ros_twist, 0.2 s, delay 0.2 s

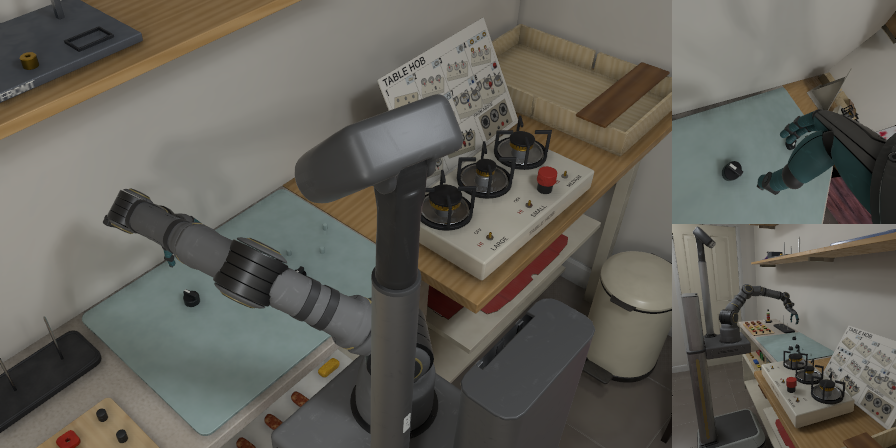R 565 49 157, 0 0 -100, 21 -98 0, 58, tips 12 4 105, 18 74 105, 4 75 106. Base. Camera -401 588 1159, 53 -53 -66, -72 -69 -3

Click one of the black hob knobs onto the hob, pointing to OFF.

twist: {linear: {x: 0.005, y: 0.002, z: -0.217}, angular: {x: 0.02, y: 0.01, z: 0.04}}
gripper: {position: 0.050}
thumb: {thumb_x: 0.000, thumb_y: 0.015, thumb_z: 0.000}
index: {index_x: 0.000, index_y: -0.005, index_z: 0.000}
middle: {middle_x: 0.000, middle_y: 0.001, middle_z: -0.005}
cmd_vel: {linear: {x: 0.000, y: 0.000}, angular: {z: 0.00}}
